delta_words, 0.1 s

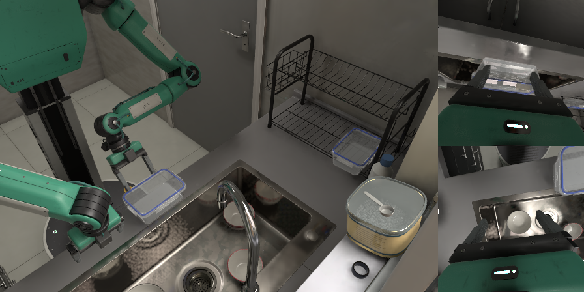R -325 788 489, -21 96 20, 70 1 71, 110. L -278 873 773, 41 82 -39, 70 -1 71, 90. Camera 963, -1 68 73, 100 2 0

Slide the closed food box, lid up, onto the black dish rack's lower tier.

R right 0 L left 1 up 18 tipaway 0 close 20
